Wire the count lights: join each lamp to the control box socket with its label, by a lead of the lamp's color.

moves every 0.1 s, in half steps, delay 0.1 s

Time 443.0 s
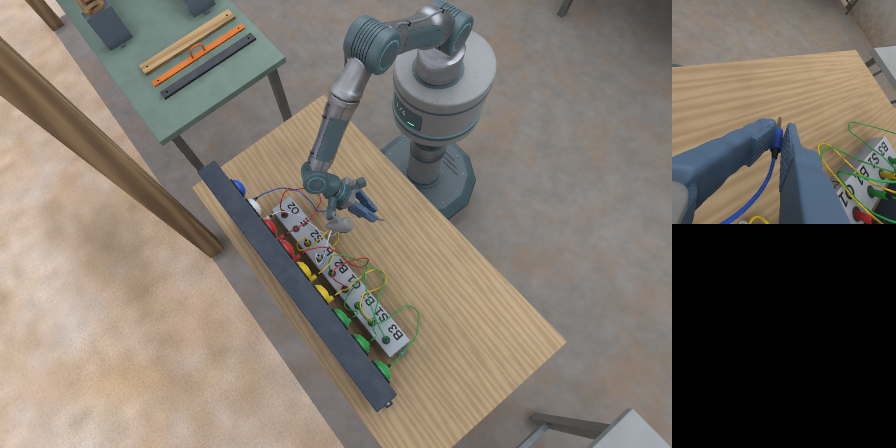C568 R494818372559578481497478402011e500700436

R429480502494482537500
R428480504494484537500
R429480502494484537500
R427482502496482535500
R427482502496482537500
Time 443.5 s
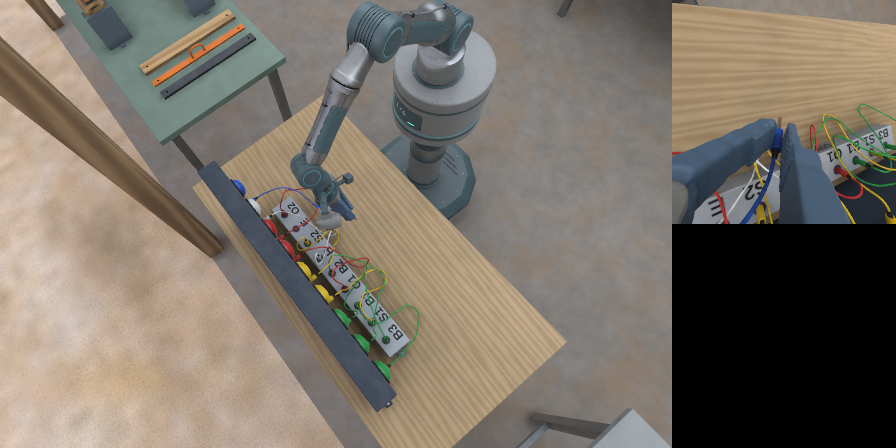C568 R475813372535592484520476405011e502695440

R427482502494482537500
R427484502494482537500
R427484502494484535500
R425484502494484537500
R427486502494484537500
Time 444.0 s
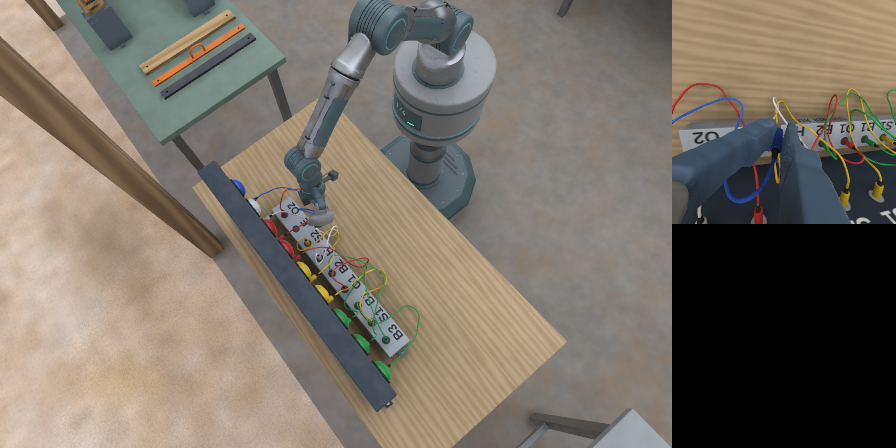C568 R456810372506598482542481411011e503691442

R427490500494482537500
R425494500494482537500
R425504500496484535500
R438526502495486531500
R456550501496490525500
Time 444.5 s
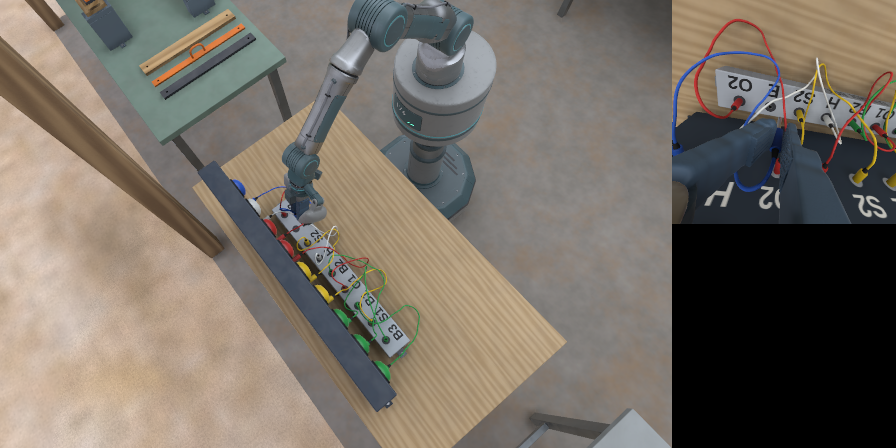C568 R437811371480595477559493420011e502692443

R478558504498494514500
R494550503499498506500
R501532504
R502518502
R502510502
